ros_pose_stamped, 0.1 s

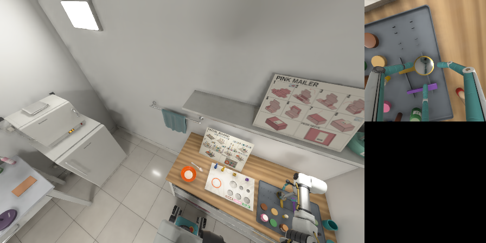R 541 -667 51, 0 1 -100, 64 -77 -1, 75, tips 0 -44 199, 38 22 199, -38 22 200. Base. Camera 55 -4 1163, 62 26 -74, 36 -93 -2
pose: {position: {x: 0.5412, y: -0.6667, z: 0.0507}, orientation: {x: -0.941, y: -0.339, z: 0.000, w: 0.006}}
gripper: {position: 0.0755}
thumb: {thumb_x: 0.0000, thumb_y: -0.0444, thumb_z: 0.1994}
index: {index_x: 0.0378, index_y: 0.0222, index_z: 0.1993}
middle: {middle_x: -0.0379, middle_y: 0.0225, middle_z: 0.1996}
base: {forward: 0.0000, left: 0.0000, turn_left: 0.000}

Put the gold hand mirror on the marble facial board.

pose: {position: {x: 0.5417, y: -0.6576, z: 0.0580}, orientation: {x: -0.940, y: -0.340, z: 0.001, w: 0.000}}
gripper: {position: 0.0762}
thumb: {thumb_x: 0.0000, thumb_y: -0.0447, thumb_z: 0.2001}
index: {index_x: 0.0378, index_y: 0.0224, index_z: 0.1992}
middle: {middle_x: -0.0382, middle_y: 0.0226, middle_z: 0.1996}
base: {forward: -0.0002, left: 0.0044, turn_left: 0.000}
